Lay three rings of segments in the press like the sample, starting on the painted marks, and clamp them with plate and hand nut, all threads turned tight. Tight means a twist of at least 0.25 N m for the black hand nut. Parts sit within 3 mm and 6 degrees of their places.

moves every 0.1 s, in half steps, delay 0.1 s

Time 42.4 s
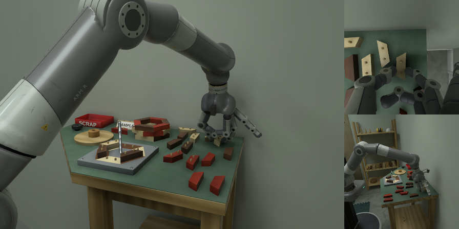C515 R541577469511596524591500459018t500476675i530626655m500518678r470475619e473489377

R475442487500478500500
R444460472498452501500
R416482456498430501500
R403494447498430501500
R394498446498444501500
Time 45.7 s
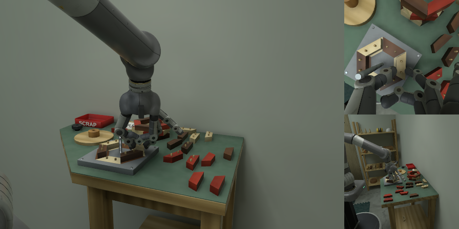C515 R476572437495597525599500517018t500476675i530626655m500518678r470475619e431465343

R500508500
R500508500
R500506500
hold
hold
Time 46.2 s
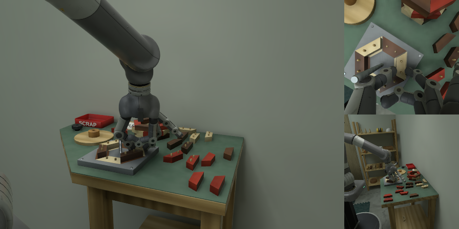C515 R475574437495597525599500517018t500476675i530626655m500518678r470475619e431465344

Rt500492500m500505500
Rt500487500m500507500
Rt500486499m500507499
Rt500490500m500505500
Rt500499500m500501500
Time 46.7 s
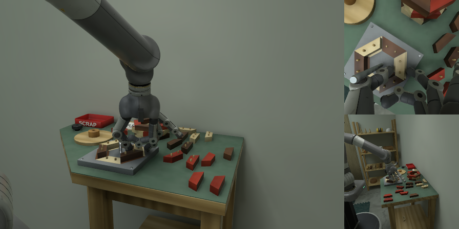C515 R476574437495597525599500517035t500465675i530626655m500524677r470475619e431466344

Rt500503501m500499501
Rt500504501
Rt500503501m500498500
hold
Rm500499500
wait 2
R500486500
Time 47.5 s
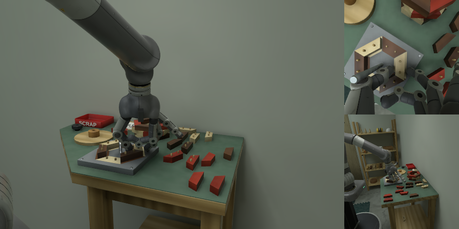C515 R476574437496597525599500517032t500467676i530626655m500523678r470475619e431466344

R500466500
R502438499500502500500
R508420501503504500500
R533426514506512500500
R563448527507524502500
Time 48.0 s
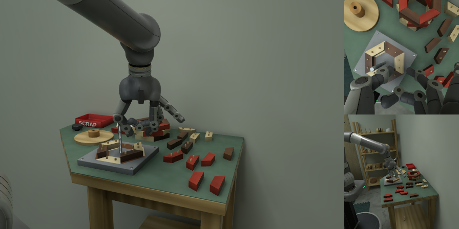C515 R477560437497596527599499514032t500467676i530626655m500523678r470475619e427465341

R594486540511536501500
R612520546516544500500
R613554547517544498500
R605576544516540497500e578518535
R573568532512530495500
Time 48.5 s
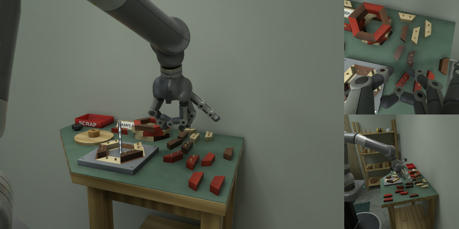C515 R504563449508593537598500479032t500467676i530626655m500523678r470475619e440467348

R541546517507518496500
R514522507
R504508502503502497500
hold
hold
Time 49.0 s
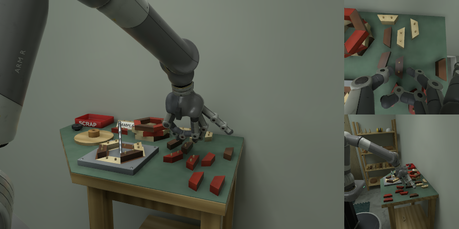C515 R513572453514591540595500468032t500467676i530626655m500523678r470475619e450470352

R498506501
R498514501
R498522501
R498526501
R500524500
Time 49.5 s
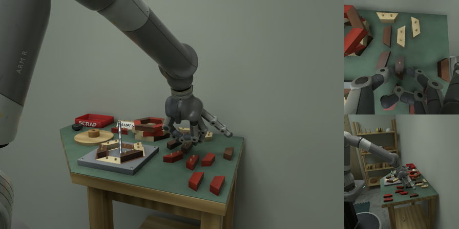C515 R513575453514590540595500468032t500467676i530626655m500523678r470475619e450470352

R500518500
R500510500
R500506500
hold
hold
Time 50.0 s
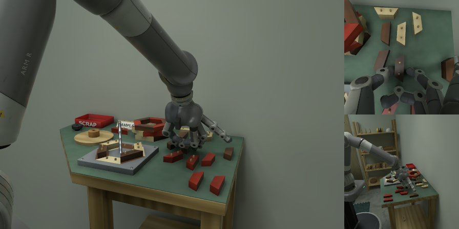C515 R513579453514590540595500468032t500467676i530626655m500523678r470475619e452471354

hold
Rt500506500m500488496
hold
Rm500488496
Rt500504500m500490497
Rt500506500m500490497
Rt500509499
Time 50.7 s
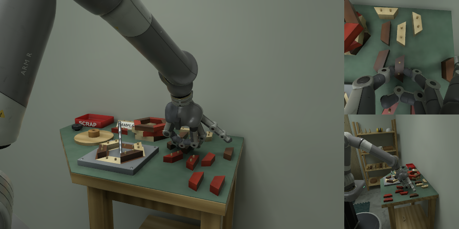C515 R513579453514590540595500468020t500470676i530626655m500514676r470475619e452471354

Rt500512498m500491497
Rt500514497
Rt500514495
Rt500514495
hold
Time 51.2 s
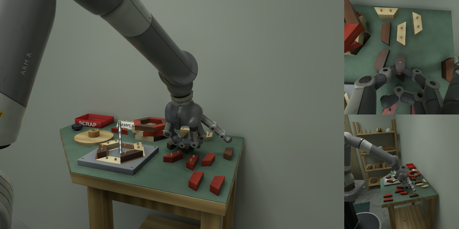C515 R513579453514590540595500468019t500474677i530626655m500516677r470475619e452471354

hold
R500486500
R497468500
R492448499500490500500
R482442500500478500500
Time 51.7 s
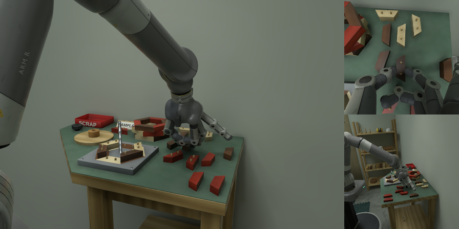C515 R512576453514590540595500468018t500476676i530626655m500518678r470475619e451470353

R463462498498460501500
R445484498498442501500
R435496499498430501500
R428498499500422503500
R422500499500416503500
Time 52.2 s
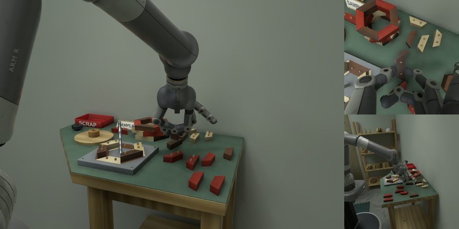C515 R500567453496591542599499511018t500476675i530626655m500518678r470475619e448469349

R416502499500410503500e538514507
R412502500500408500500e545518511
R415502500498410501500e544520520
R425500502500420503500
R449500502500446503500
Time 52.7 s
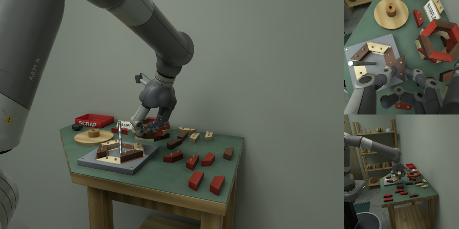C515 R477567452467591525559500581018t500476675i530626655m500518678r470475619e457472352

R473500500498472501500
R489500499498488501500
hold
hold
hold
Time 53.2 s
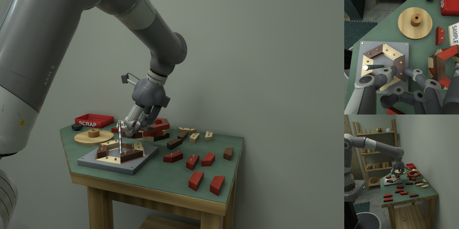C515 R469567452460591514534500594018t500476675i530626655m500518678r470475619e461474355

R500510500500504500500
R499518498500508500500
R497518497
R498516494
R499514493502500499500
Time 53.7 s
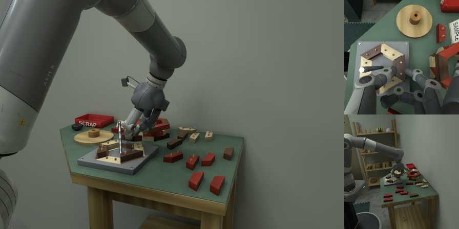C515 R469570452461591515538501593018t500476675i530626655m500518678r470475619e461474355

R498510491
R496506493
R497506497
R499508498
R500508500
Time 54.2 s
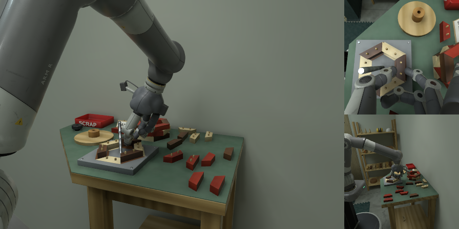C515 R468572450461591516538500593018t500476675i530626655m500518678r470475619e460474354

R500508500
R500506500
R500504500
hold
hold
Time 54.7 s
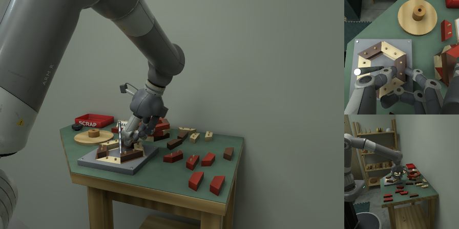C515 R468574450461591516538500593018t500476675i530626655m500518678r470475619e461474354

Rt500492500m500505500
Rt500487500m500507500
Rt500487499m500507499
Rm500506500
Rt500499500m500501500
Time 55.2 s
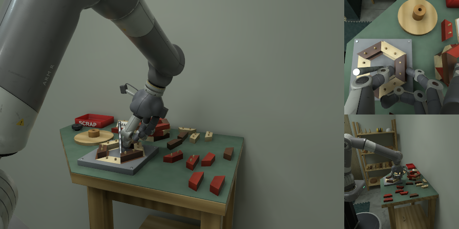C515 R468574450461591516538500593033t500467675i530626655m500523677r470475619e461474354

Rt500504501m500498501
Rt500509502
Rt500505501
hold
hold
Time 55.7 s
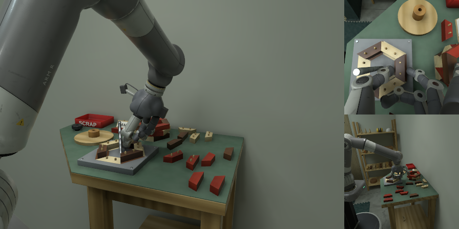C515 R468574450461591516538500593030t500470676i530626655m500523678r470475619e461474354

Rt500499500
hold
R502496499
R500484500
R500470500
R502458499
R508454503
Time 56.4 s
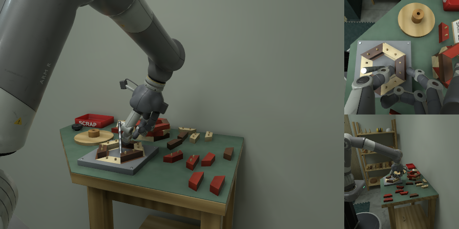C515 R468570450461591516538500593030t500469676i530626655m500523678r470475619e459474354

R536470517500502500500
R566490530498508501500
R598500542498528501500
R617500552500552500500
R624500554502576499500
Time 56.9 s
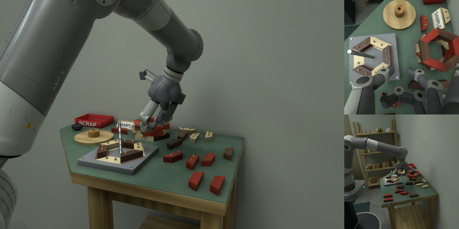C515 R486564458464591521551501586030t500469676i530626655m500523678r470475619e466477357

R624502554502590499500
R621500553502594499500
R621500553503594497500
R614512551503590497500e506516534
R604522549503582497500
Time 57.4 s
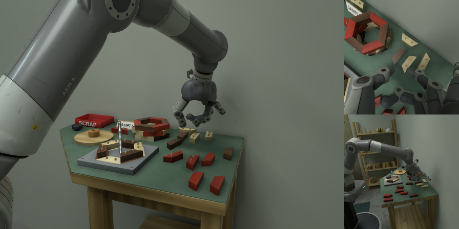C515 R520565473491591540598501520030t500469676i530626655m500523678r470475619e470482365

R578530538503562497500
R547528523502538496500
R521516508502520496500
R505506503
hold
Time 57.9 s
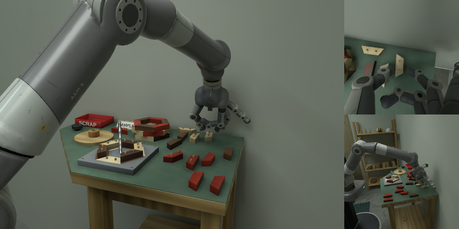C515 R535572480509591541598500479030t500469676i530626655m500523678r470475619e472487374

hold
R500508500500498500500
R503516500
R503524500
R500526500
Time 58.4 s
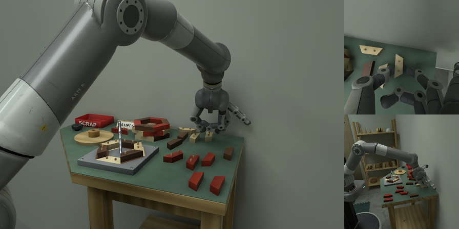C515 R536574480509591541598500479030t500469676i530626655m500523678r470475619e473488374

R500522500
R500518500
R500512500
R500506500
hold
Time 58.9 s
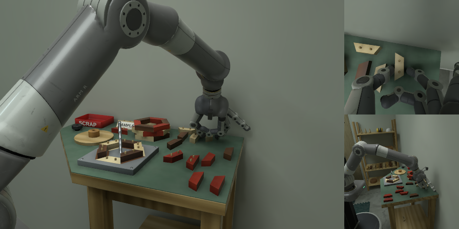C515 R536579480509591541598500479030t500469676i530626655m500523678r470475619e474489375

hold
Rt500504499m500494501
Rt500504500m500488497
Rm500487496
Rt500502500m500487495
Rt500504499m500487494
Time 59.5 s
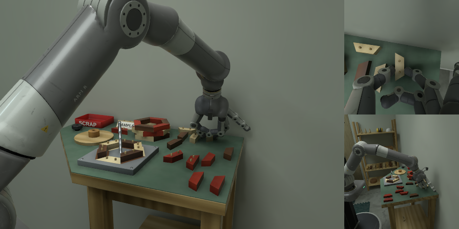C515 R536579480509591541598500479021t500471676i530626655m500515677r470475619e474489375

Rt500506498m500487494
Rt500509498
Rt500513497m500488495
Rt500515496
Rt500517495
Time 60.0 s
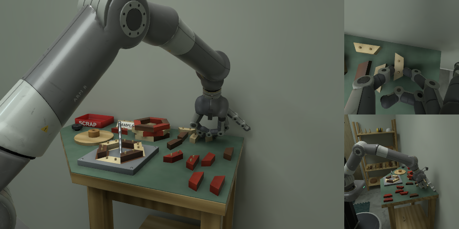C515 R536579480509591541598500479019t500470677i530626655m500513676r470475619e474489375

hold
hold
R499484498
R497466497500498500500
R494444487500490500500
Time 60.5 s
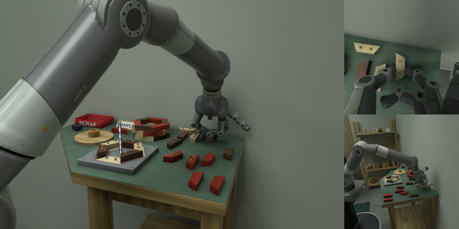C515 R535578480509591541598500479018t500475676i530626655m500516677r470475619e473488375

R486434472500478500500
R469448447500458500500
R453472425498438501500
R442490415500428503500
R436496415500422503500
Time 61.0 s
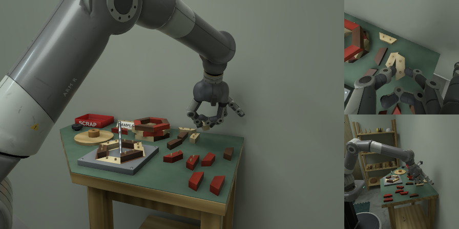C515 R528565469496591542599499510018t500475676i530626655m500516677r470475619e471482364

R427500417498418501500e507490451
R418500418498414501500
R410500419500412503500
R400500423498418504500
R393500426497434503500
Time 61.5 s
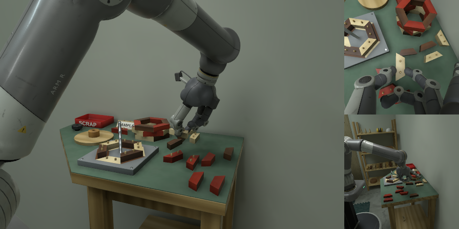C515 R507564446468591528563498577018t500475676i530626655m500516677r470475619e470478351

R385500433497460503500
R379500438497482503500
R379500447
R383502454
R407506467
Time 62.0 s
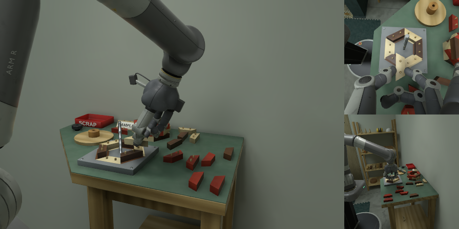C515 R476564428461591515535499594018t500475676i530626655m500516677r470475619e447468343

R436510479
R467512489
R489510496
R498506501
hold
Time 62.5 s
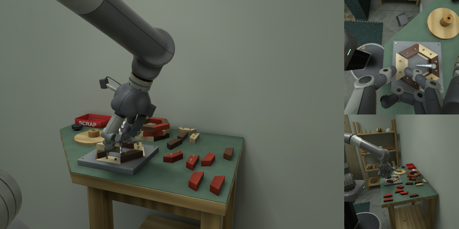C515 R461567423460591515535500594018t500475676i530626655m500516677r470475619e431465342

hold
hold
R499508498500504500500
R496516501500508500500
R497520503
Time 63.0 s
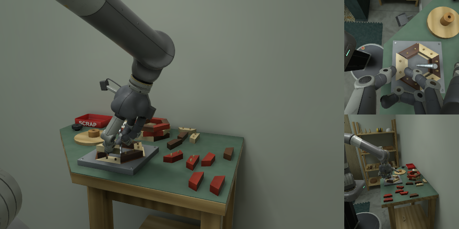C515 R460568423460590515536500593018t500475676i530626655m500516677r470475619e431465342

R501518504
R502512506
R502508509
R502506506
R503506503
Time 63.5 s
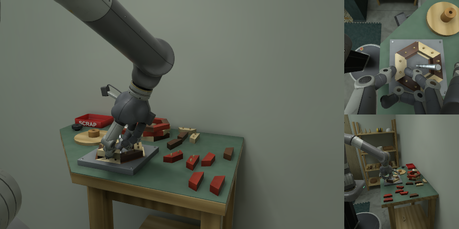C515 R460572424460590516538500593018t500475676i530626655m500516677r470475619e435466342

R501506502
R500508500
R500508500
R500506500
R500504500
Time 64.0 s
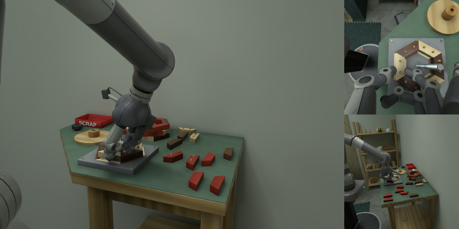C515 R461574425460590516538500593018t500475676i530626655m500516677r470475619e436466343

hold
hold
Rt500492500m500507500
Rt500487500m500506499
Rt500487499m500506499
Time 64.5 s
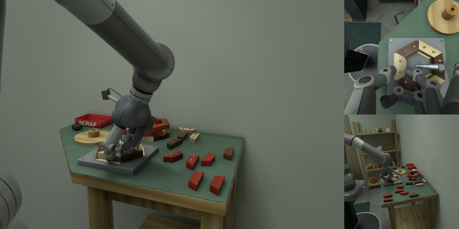C515 R461574425460590516538500593022t500473676i530626655m500518677r470475619e437466343

Rm500508500
Rt500501500m500504501
Rt500505501
Rt500506501m500499502
Rm500499501
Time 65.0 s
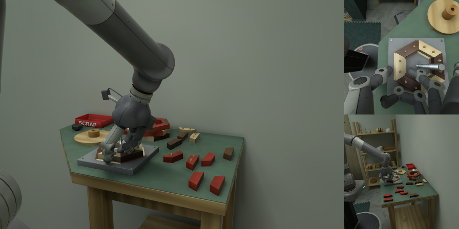C515 R461574425460590516538500593037t500466676i530626655m500526677r470475619e437466343

hold
hold
Rt500501500
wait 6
Re490500506
hold
hold
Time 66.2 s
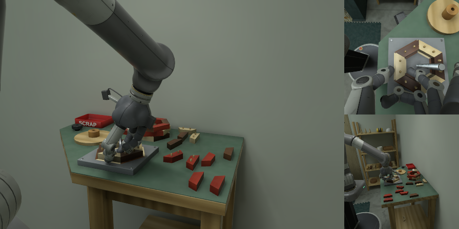C515 R461574425460590516538500593033t500469676i530626655m500525678r470475619e436466343

hold
hold
hold
Re491498505
hold
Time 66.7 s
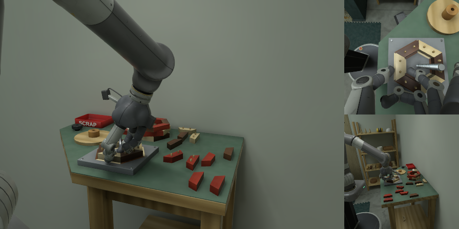C515 R461574425460590516538500593033t500469676i530626655m500525678r470475619e435466344

hold
hold
hold
hold
Re493500504
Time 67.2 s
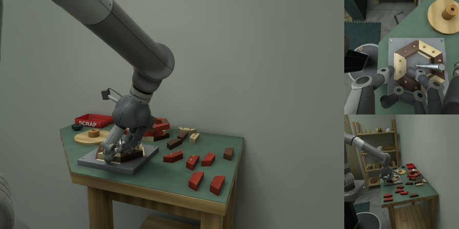C515 R461574425460590516538500593033t500469676i530626655m500525678r470475619e434466344

hold
hold
hold
hold
hold
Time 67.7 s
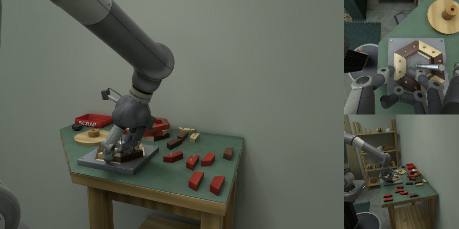C515 R461574425460590516538500593033t500469676i530626655m500525678r470475619e433466345

Re493500504
hold
hold
hold
hold
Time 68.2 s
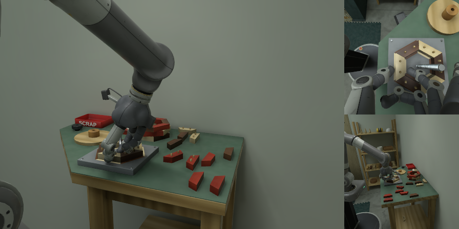C515 R460574425460590516538500593033t500469676i530626655m500525678r470475619e433466346

Re494498505
hold
hold
hold
Re493500504
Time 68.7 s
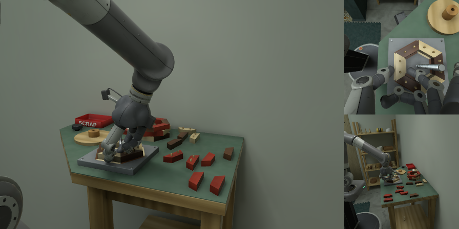C515 R460574425460590516538500593033t500469676i530626655m500525678r470475619e432466346

hold
hold
hold
Re493500504
R500496500
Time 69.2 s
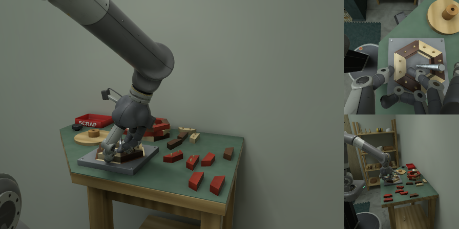C515 R461574425460590516538500593033t500469676i530626655m500525678r470475619e431466347

R498484501
R502460499
R500426500
R498402501502504499500
R498396507500510497500
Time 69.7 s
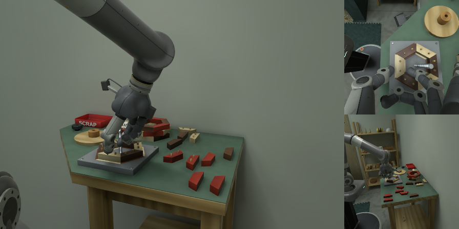C515 R461565425461590516538500593032t500469676i530626655m500525678r470475619e431465342

R497408518496524495500
R493442535495546494500
R490468546493560492500e489500478
R490484549492566491500e480498496
R491496550491566492500e480498507
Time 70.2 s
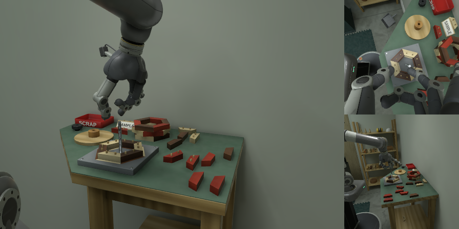C515 R460545432472593524565500576032t500469676i530626655m500525678r470475619e430465331

R491500550492566494500e482498519
R491500550490566495500e487500527
R491500550490566495500
R492500552489566496500
R491500553489568499500
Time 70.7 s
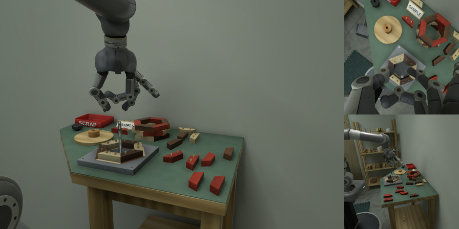C515 R458544446495597525598500522032t500469676i530626655m500525678r470475619e426465337

R491502556489572502500
R490500562487578503500
R493500568486584505500
R493502570488588508500
R494502569489590509500
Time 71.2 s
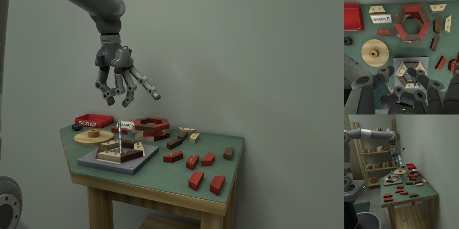C515 R455544462506599511587500452032t500469676i530626655m500525678r470475619e429468358

R494506566489588512500
R496520568493588514500
R494550569498588515500
R496580565499586517500
R497598564500584516500
